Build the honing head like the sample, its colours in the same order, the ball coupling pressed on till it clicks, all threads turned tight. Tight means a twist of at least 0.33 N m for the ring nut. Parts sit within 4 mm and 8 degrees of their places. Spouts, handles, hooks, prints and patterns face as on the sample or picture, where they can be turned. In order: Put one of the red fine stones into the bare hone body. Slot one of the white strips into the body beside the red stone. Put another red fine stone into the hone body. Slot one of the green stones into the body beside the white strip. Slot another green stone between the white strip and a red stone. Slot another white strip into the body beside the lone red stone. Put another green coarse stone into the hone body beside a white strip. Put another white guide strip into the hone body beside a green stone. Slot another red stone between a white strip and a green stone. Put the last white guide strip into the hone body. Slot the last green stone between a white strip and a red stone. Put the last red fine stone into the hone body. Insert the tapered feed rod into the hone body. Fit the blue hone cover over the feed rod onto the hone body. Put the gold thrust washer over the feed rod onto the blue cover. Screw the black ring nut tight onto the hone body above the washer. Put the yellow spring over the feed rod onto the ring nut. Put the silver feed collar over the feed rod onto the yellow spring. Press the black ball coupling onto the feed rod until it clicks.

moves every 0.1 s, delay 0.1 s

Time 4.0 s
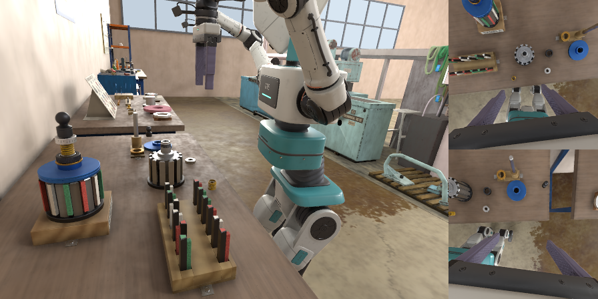C520 R474522565500600500484500599128e533480604 L485526455500600500459500591088e533467398

L505527444500472499500e522513462
L505528443499472499500e519522460
L505528443499472500500e518527460
L505528444499472500500e518531462
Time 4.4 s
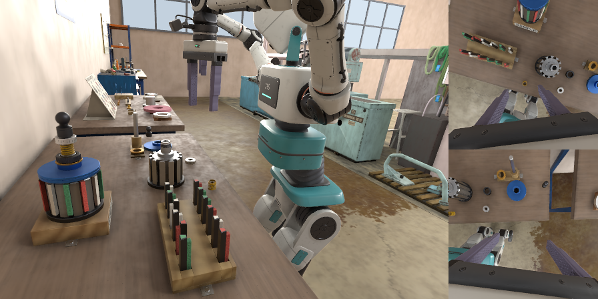C520 R474522565500600500484500599128e533480604 L487538430500600501425500566080e543474380

L506527444499472500500e518535464
L505528443499472500500e520535468
L505528443500473500500e521536472
L505528444500473499500e520536477
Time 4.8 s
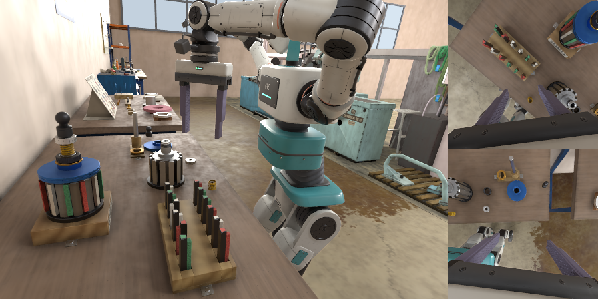C520 R474522565500600500484500599128e533480604 L488551405499600500404499528080e551489363

L505527445499472499500e520532482
L504524449498474500500e518531485
L504522455499478500500e515526489
L503517464499483500500e512516494
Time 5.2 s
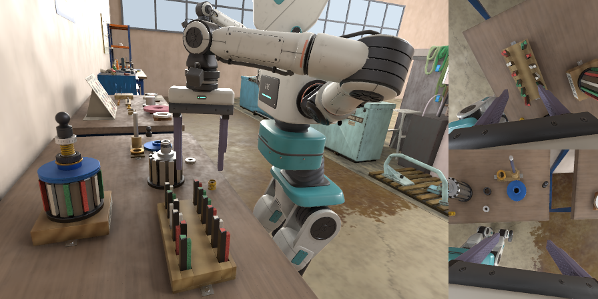C520 R474522565500600500484500599128e533480604 L490563381500600501401500487080e560504354

L502512474499487500500
L500507484499492500500
L500504491499496500500
L500501497
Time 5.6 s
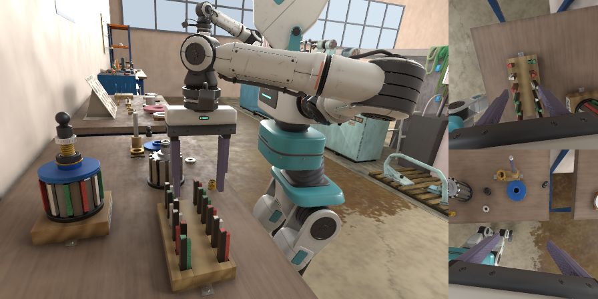C520 R474522565500600500484500599128e533480604 L491569368500600500406500466080e564510352

hold
hold
L503501504500500500460
L507503508500500500460
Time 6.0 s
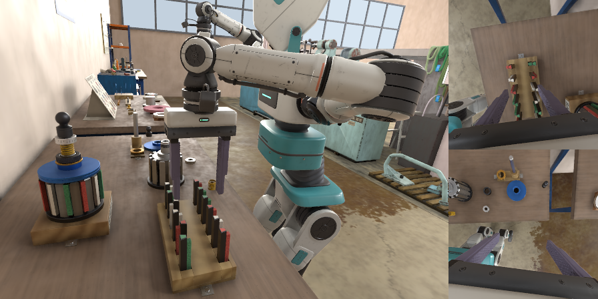C520 R474522565500600500484500599128e533480604 L491569368500600500406500465080e564510352

L511506513500501500460
L513509516500501500460
L510515513500500500477
L506520508
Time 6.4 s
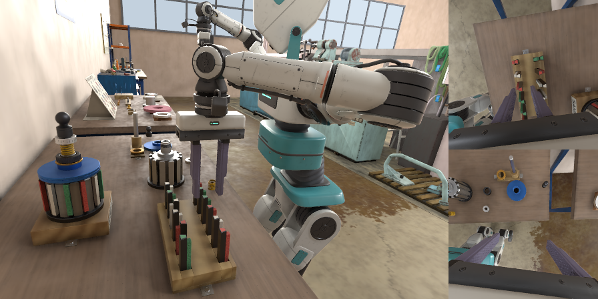C520 R474522565500600500484500599128e533480604 L496572373500600499406500466040e567513351

L503521503
L501520501501500500500
L500514500
L500508500e500506499
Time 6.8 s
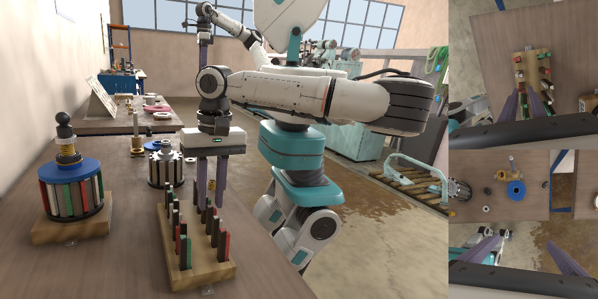C520 R474522565500600500484500599128e533480604 L497581375500600500406500466027e568516350

hold
L500501500
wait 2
L500499500
L500498500500500500480
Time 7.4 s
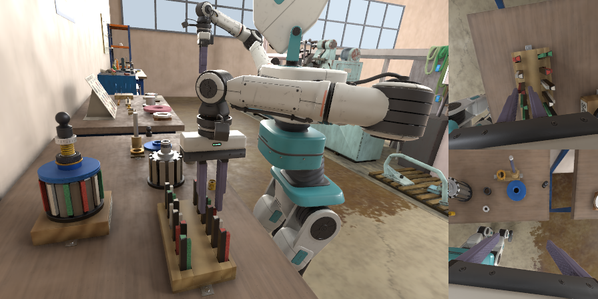C520 R474522565500600500484500599128e533480604 L497583375500600500406500466027e568517350

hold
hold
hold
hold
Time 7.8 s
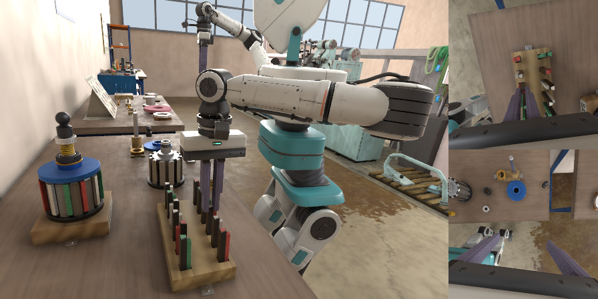C520 R474522565500600500484500599128e533480604 L497582375500600500406500466012e568517350

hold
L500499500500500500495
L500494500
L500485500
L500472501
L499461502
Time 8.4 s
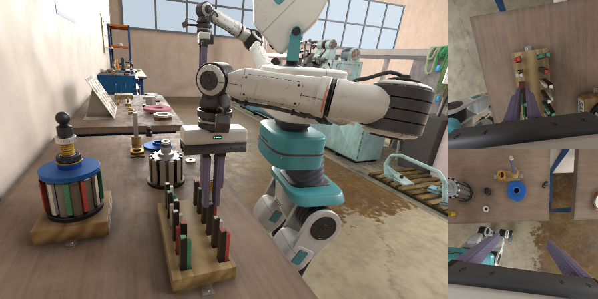C520 R474522565500600500484500599128e533480604 L497577375500600500406500466013e568517350

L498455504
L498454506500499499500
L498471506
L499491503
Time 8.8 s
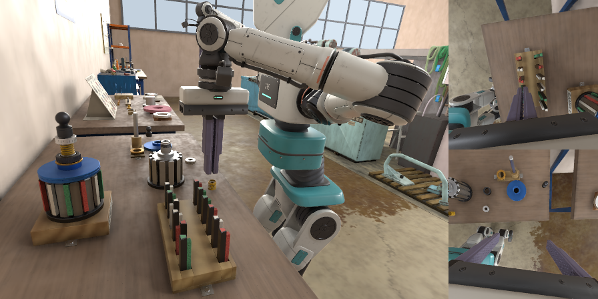C520 R474522565500600500484500599128e533480604 L496558377500600500406500465004e565511351

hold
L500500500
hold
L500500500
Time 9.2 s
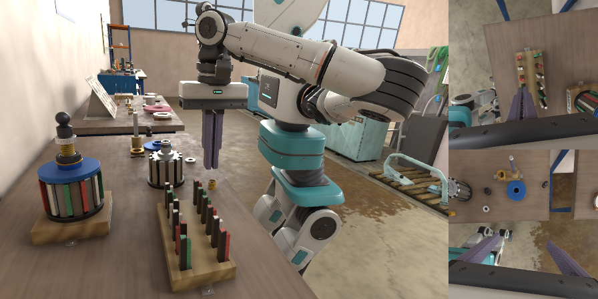C520 R474522565500600500484500599128e533480604 L496558377500600500406500465004e564510352

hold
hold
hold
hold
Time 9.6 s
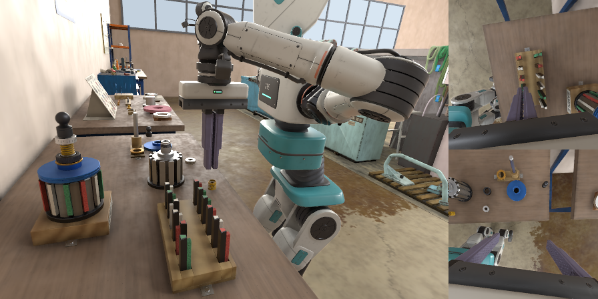C520 R474522565500600500484500599128e533480604 L496558377500600500406500465004e564510352

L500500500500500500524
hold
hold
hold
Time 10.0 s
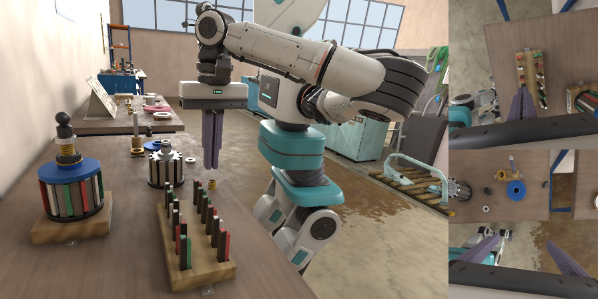C520 R474522565500600500484500599128e533480604 L496558377500600500406500465004e564510352

hold
hold
L500501500
L500505499
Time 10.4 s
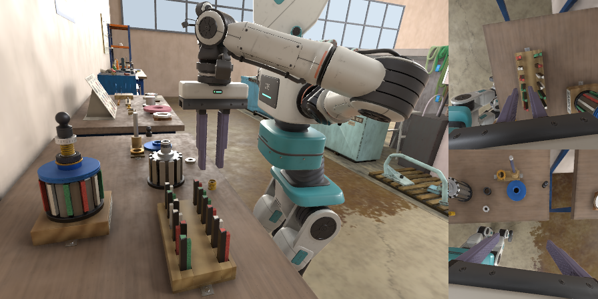C520 R474522565500600500484500599128e533480604 L496558377500600500406500465028e564510352

L501512498
L502523497
L502533496500501500500
L502534495
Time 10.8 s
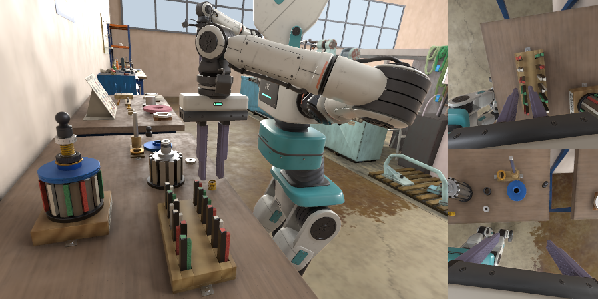C520 R474522565500600500484500599128e533480604 L497565376500600500406500465028e565512351

L501531496
L501528498
L501526500500500501480
L500517500
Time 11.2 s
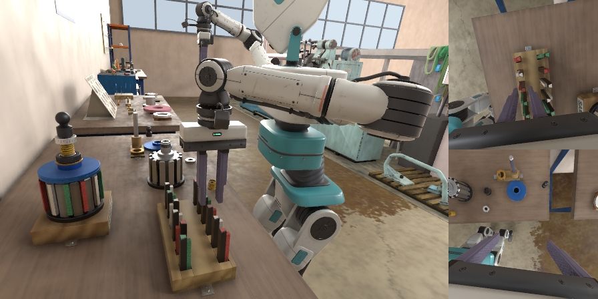C520 R474522565500600500484500599128e533480604 L497579375500600500406500466028e567517350

L500507500500500500500
L500502500
hold
hold
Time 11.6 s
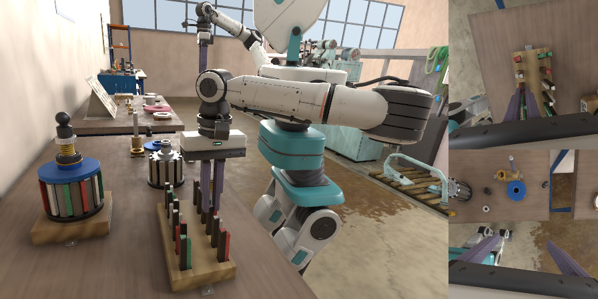C520 R474522565500600500484500599128e533480604 L497582375500600500406500466012e568519350

hold
L499500500500500500495
hold
L500500500
hold
L500497500
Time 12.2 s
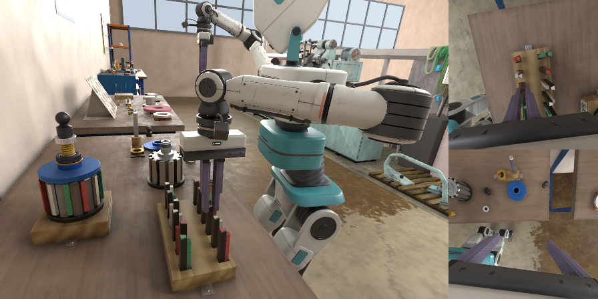C520 R474522565500600500484500599128e533480604 L497582375500600500406500466012e568519350

L500491500
L500480500
L500467501e497488502
L499458502
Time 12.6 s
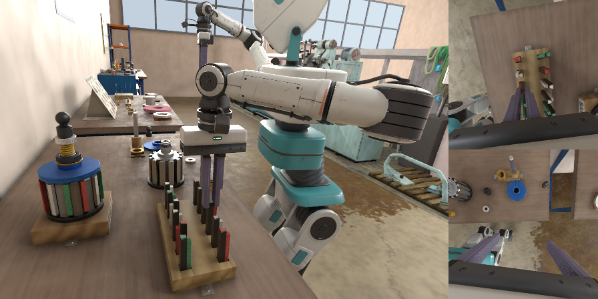C520 R474522565500600500484500599128e533480604 L497578375500600500406500466012e568518350

L498453504500499500500
L497453509
L494455516500498500500
L490462524500496500500
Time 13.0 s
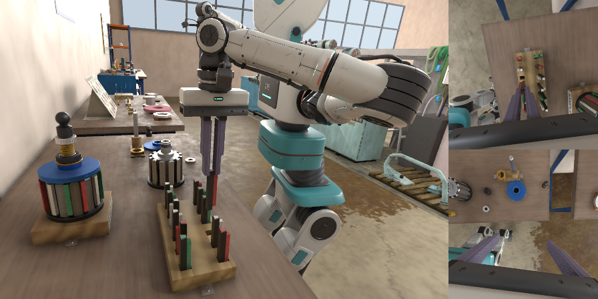C520 R474522565500600500484500599128e533480604 L497558377500600500406500465012e565511352

L486474533500495500500e478473512
L483487542500494500500e475473514
L479496551500492500500e469476517
L477503557500491500500e464477522
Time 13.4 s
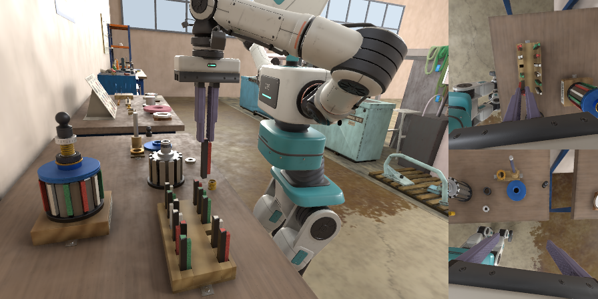C520 R474522565500600500484500599128e533480604 L491546391500600500409500458012e555499357

L476506558500491500500e463479526
L476506559501491501500e462481529
L476507560501491501500e462484533
L476507559501491501500e462486537
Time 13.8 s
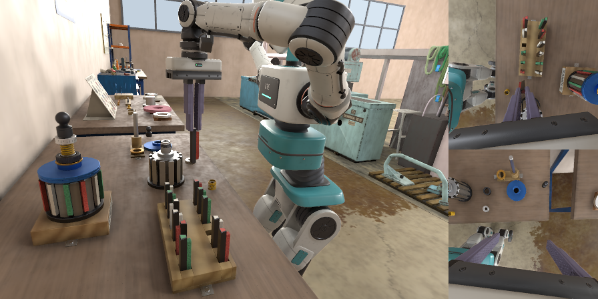C520 R474522565500600500484500599128e533480604 L481548417501600499416500446012e538489369

L476507559501491501500e463489541
L476506558501491501500e466492544
L477507555500492501500e469496545
L480507547501493501500e474499540
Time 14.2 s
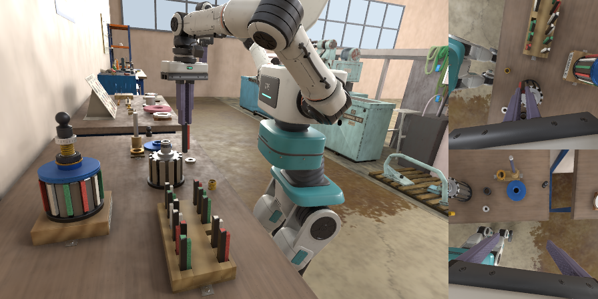C520 R474522565500600500484500599128e533480604 L472551443501600500424500435012e522484388

L485508536501494501500
L489508523501496501500
L494507511
L498505504
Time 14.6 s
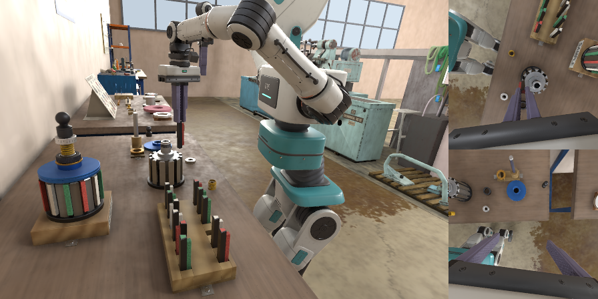C520 R474522565500600500484500599128e533480604 L465555460500600500430500428012e513484402

hold
hold
L500500499
hold
hold
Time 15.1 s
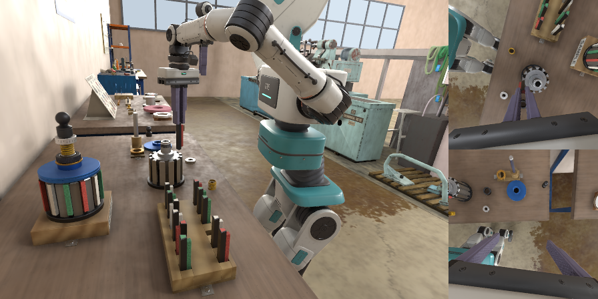C520 R474522565500600500484500599128e533480604 L465556461500600500430500428012e512485403

L499503502
L498507503
L499511502500501500500
L500513501
L500517500500500500500
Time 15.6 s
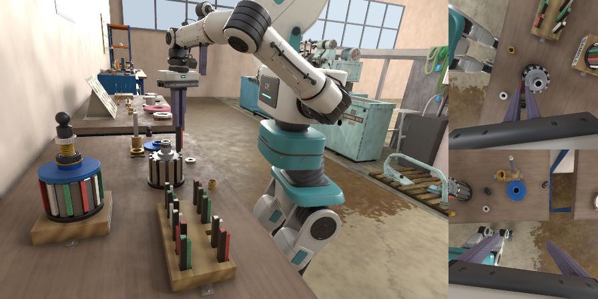C520 R474522565500600500484500599128e533480604 L464559462500600500430500429012e511486403

L500522499
L500529500
L500533500
L500531500
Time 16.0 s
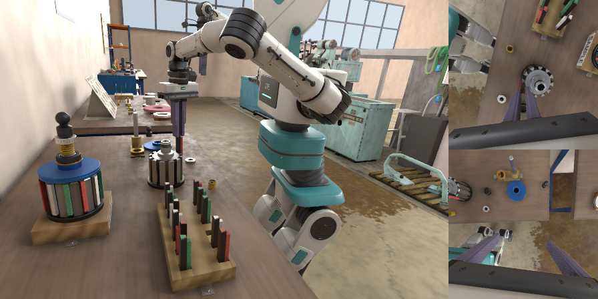C520 R474522565500600500484500599128e533480604 L464569462500600500430500429012e509490403

L500524500e495507502
L500515501
L500508500
L500504500
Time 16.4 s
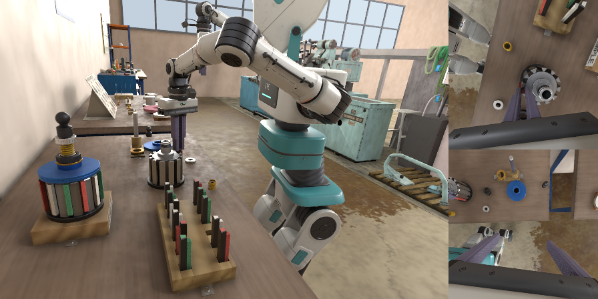C520 R474522565500600500484500599128e533480604 L464580462500600500430500429012e507494403

hold
hold
L500502500
L500501500500500500510
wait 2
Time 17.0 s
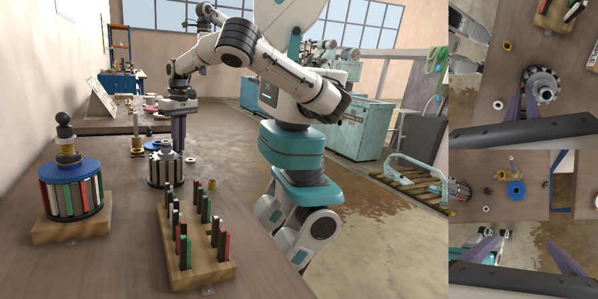C520 R474522565500600500484500599128e533480604 L464580462500600500430500429012e507494403

hold
L500499500
L501494500
L501486500
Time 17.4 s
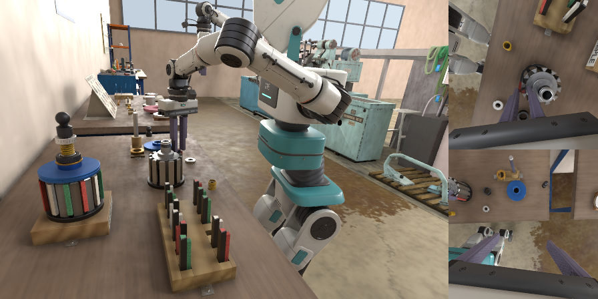C520 R474522565500600500484500599128e533480604 L464580462500600500430500429022e507494403

L500474500
L499464500
L500462497
L501465493500502500500
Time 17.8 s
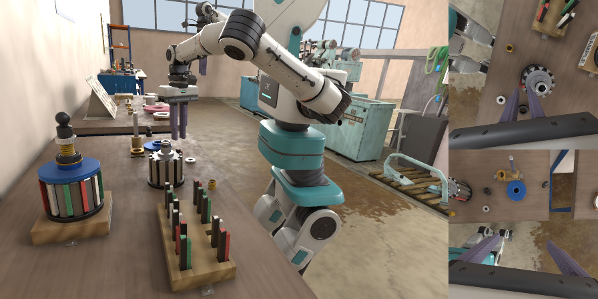C520 R474522565500600500484500599128e533480604 L464568462500600500430500429022e509490403

L501476482500504500500
L502488470500506500505
L504502457500509500500e516503469
L504511448500511500500e518508463
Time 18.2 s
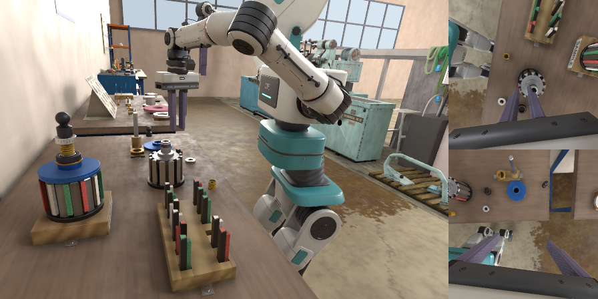C520 R474522565500600500484500599128e533480604 L465559452499600501425500434022e514487396

L505516443500511499500e519514461
L505519442499511499500e521516463
L505520442499512500500e522518466
L505519443499512500500e523518469
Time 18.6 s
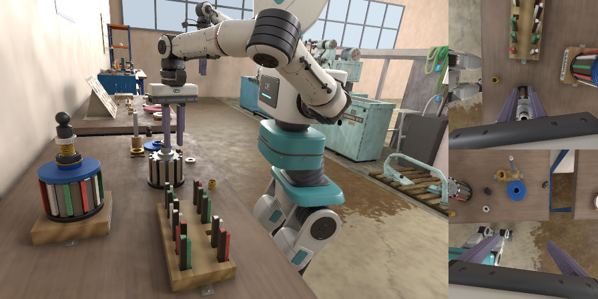C520 R474522565500600500484500599128e533480604 L466566426500600501414500448027e522492379

L505518446500511499500e521517474
L504516452500510499500
L502514463499507500500
L502514475499505500500
